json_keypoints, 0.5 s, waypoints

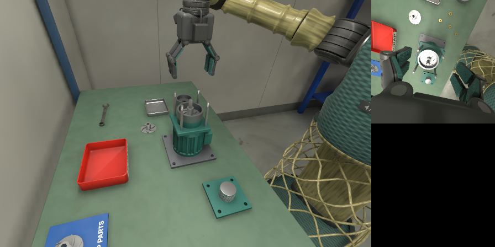R 630 -289 1037, 0 -1 -100, -99 15 0, 98. Camera 869 151 1234, -37 -70 -61, -90 43 5
{"arm": {"points": [630.3, -288.6, 1156.6, 687.9, -298.1, 1036.4, 571.5, -280.4, 1036.9]}}

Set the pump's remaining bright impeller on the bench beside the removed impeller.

{"arm": {"points": [643.1, -257.4, 1133.3, 701.3, -266.2, 1013.3, 584.9, -248.5, 1013.3]}}
